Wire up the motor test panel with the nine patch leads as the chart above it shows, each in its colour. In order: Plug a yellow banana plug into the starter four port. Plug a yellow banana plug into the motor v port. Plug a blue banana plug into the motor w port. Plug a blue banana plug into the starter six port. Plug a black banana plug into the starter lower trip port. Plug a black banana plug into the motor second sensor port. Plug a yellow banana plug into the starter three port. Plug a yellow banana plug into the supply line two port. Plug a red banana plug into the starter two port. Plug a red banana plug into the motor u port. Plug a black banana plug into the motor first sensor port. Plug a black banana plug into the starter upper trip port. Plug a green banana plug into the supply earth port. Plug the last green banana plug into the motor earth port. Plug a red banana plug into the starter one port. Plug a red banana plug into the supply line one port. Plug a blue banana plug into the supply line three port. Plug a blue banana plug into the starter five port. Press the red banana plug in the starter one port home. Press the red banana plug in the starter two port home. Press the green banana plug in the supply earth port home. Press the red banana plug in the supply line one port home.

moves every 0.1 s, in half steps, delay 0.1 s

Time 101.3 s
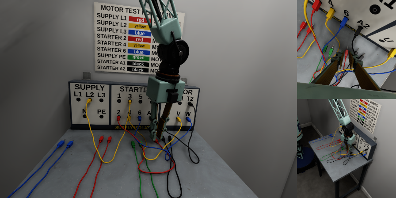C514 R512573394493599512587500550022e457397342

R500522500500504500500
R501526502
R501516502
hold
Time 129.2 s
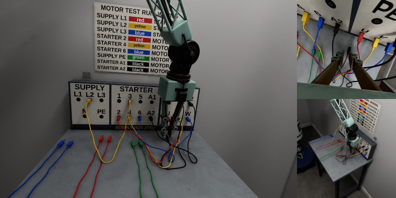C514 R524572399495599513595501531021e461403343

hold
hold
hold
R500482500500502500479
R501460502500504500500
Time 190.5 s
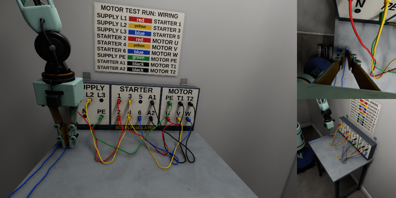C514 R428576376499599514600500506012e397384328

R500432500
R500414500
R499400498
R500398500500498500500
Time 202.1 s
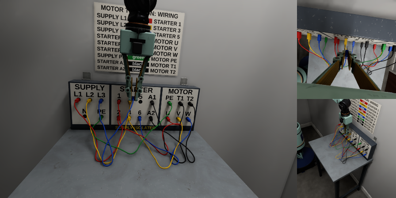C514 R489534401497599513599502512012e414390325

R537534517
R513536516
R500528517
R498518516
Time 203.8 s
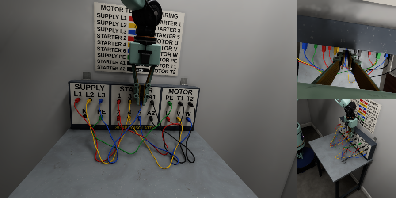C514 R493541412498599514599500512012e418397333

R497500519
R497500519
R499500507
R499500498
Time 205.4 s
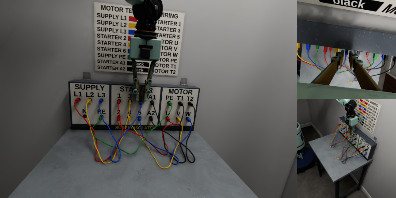C514 R493532411499599515599499512022e415394330

R505414453498500501540
R509426436499500503540
R511440420501500502540
R511450411498500501532
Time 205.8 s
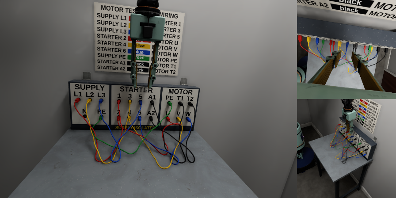C514 R494517399499599515599499512062e410386319

R512452407498500501500
R511454409
R511456411
R510462423
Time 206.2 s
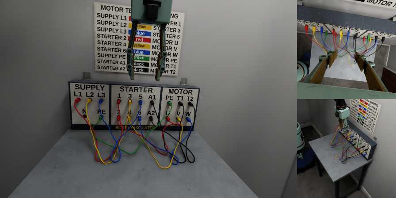C514 R496507380499599515599499512080e406380307

R509470438
R506480457
R503488475
R502496488
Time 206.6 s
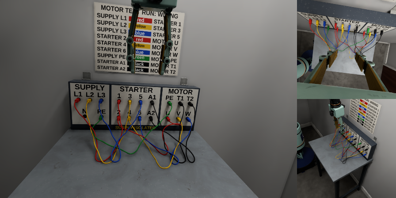C514 R498502370499599515599500512080e403377302

hold
hold
hold
R489510515498500501460
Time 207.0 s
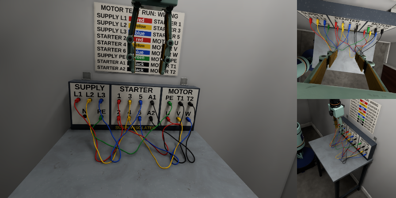C514 R498502370498599514599500512080e404377302

R478520531500500500460
R461534553500500500460
R449540562500500500460
R441548573500500500469
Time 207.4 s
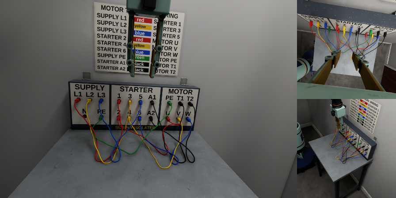C514 R491508379498599514599500512038e403378307

R440550576
R439550579
R441550578
R440552576
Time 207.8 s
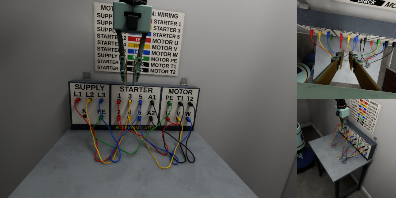C514 R479518395499599513599500512022e400380316

R442554575
R453558564
R465564551
R482560529
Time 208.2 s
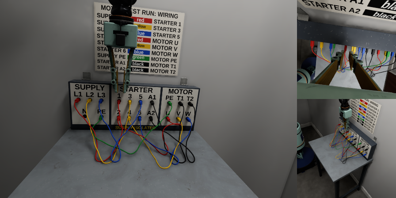C514 R469531408499599512599500512022e400384326

R493548514
R502538504
R501532502
R500522500
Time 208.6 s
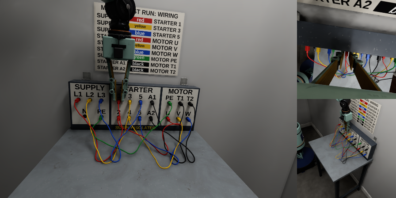C514 R468539411498599513599500512022e403387330

R499514498
hold
hold
hold
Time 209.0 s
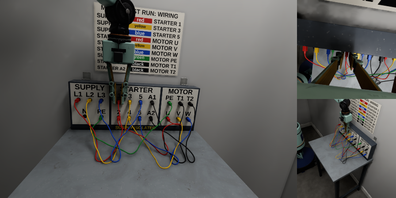C514 R468541410498599514599500512022e404388330

hold
hold
R503500501
R503500501500500500478
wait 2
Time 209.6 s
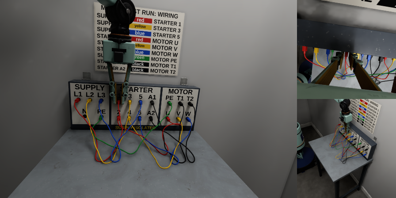C514 R468541411498599514599500512017e404388330

hold
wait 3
R501500497
R500500496
hold
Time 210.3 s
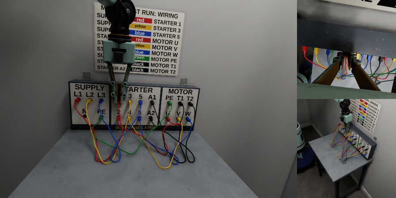C514 R468541411498599514599500512012e404388330

hold
R500500504
R499500509
R498500512
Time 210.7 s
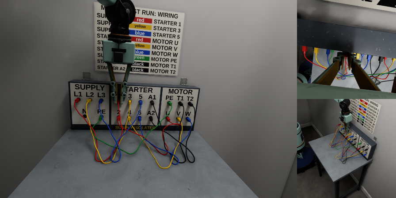C514 R468541411498599514599500512012e404388330

hold
R501500502
R503500497
R502500495
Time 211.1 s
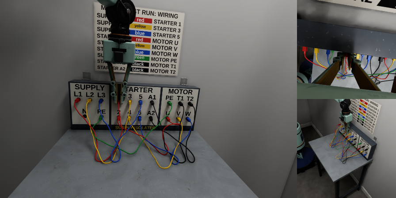C514 R468541411498599514599500512012e404388330

hold
hold
R500500500497500499510
hold
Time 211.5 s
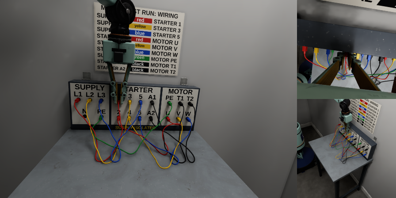C514 R468541411498599514599500512012e404388330

R500500500500500500500
hold
hold
hold
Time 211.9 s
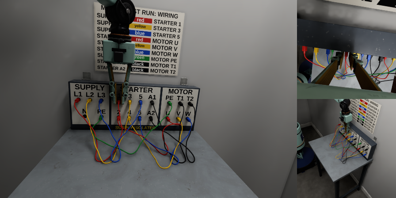C514 R468541410498599514599500512022e404388330

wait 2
R501518497506500500500
R500538496512500502500
R500556494519500503500
R500558494523500504500
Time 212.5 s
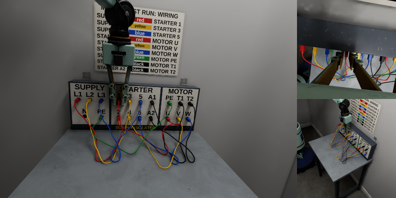C514 R468546410498598519599500512022e406389329

R500558494525500503500
R500558496520500503500
R501552497513500501500
R500540500
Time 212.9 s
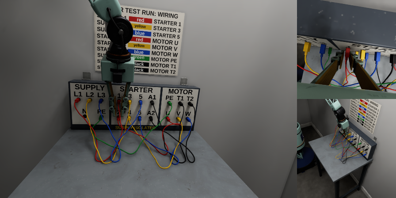C514 R468558409496594533599500512022e413392329

R500524500
R498516501
hold
hold
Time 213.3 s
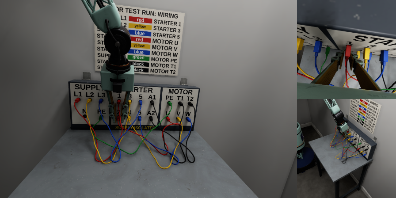C514 R468563409496594534599500512022e415394330

hold
R500500500500502500478
hold
hold
hold
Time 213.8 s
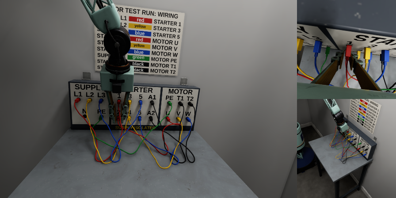C514 R468563409496594534599500511022e415393330

hold
hold
hold
hold
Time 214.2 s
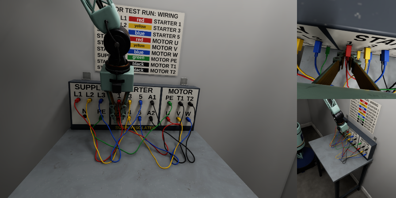C514 R468563409496594534599500512012e415393330

R502500504
R501500508
R500500511
R500500511
R500500506
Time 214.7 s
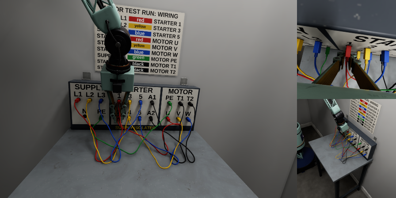C514 R468563410496594534599500512012e415394331

R502500499
R502500495500500500500
hold
hold
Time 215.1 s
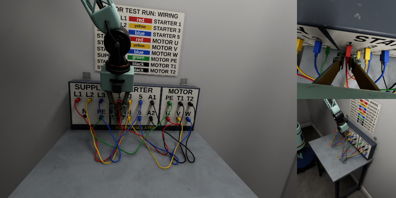C514 R468563410496594534599500512012e415394330

R499500498502500499510
hold
hold
hold
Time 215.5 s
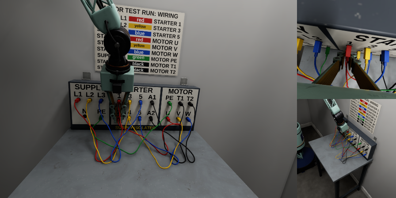C514 R468563409496594535599500512017e415393330

R500496500
R500480500
R500460500
R499434498
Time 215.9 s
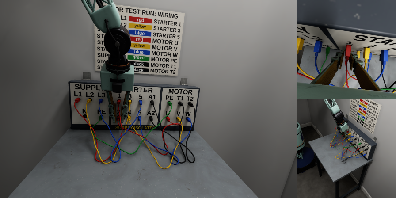C514 R468561409496594534599500512022e413392328

R499418498
R499410498498500501500
R502410499
R496414500
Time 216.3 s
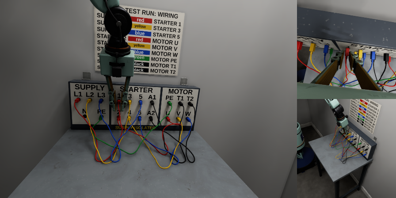C514 R468544409496594534599500512022e405384321

R486420497
R464444495
R441470494
R423492492
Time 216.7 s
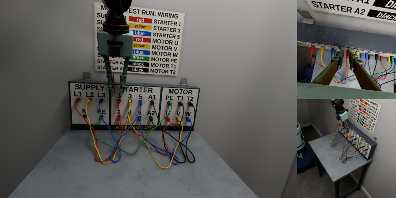C514 R463530408496594534599500512022e396378316

R422506493
R439530494
R464552497
R485568500
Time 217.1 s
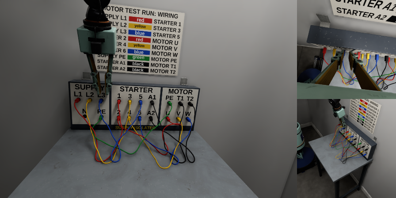C514 R450533407497594534599499511022e390376315

R494572500
R500574500
R502574499
R500572500
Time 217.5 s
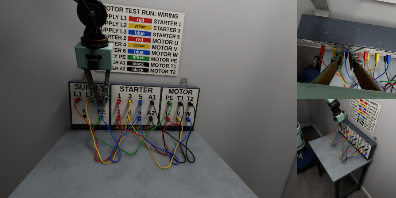C514 R448548407496594534599500512022e398382323

R500568500
R500554500
R500538500
R500522500
